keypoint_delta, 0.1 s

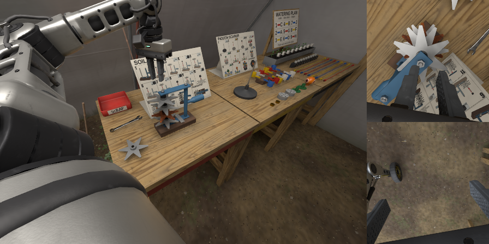R 489 208 -368, 0 100 0, 74 0 -68, 110. L -96 224 485, 0 100 0, -89 0 45, 25. Base. Head 43 43. Camera 1299, 0 68 73, 100 0 0

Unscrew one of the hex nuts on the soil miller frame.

R500500500 L512523503500501501500501500 B500500500 E500500
